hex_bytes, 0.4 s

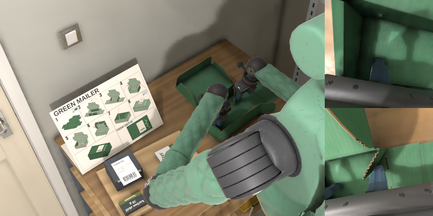R 246 1475 1331, -30 95 8, 75 18 64, 0. L 144 1500 1196, 5 100 3, 79 -6 62, 0. Base. Camera 1515, -5 75 66, 100 7 0

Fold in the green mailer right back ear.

8F571D8B07F58387FBFFA8047FC802800800800FF0800800800
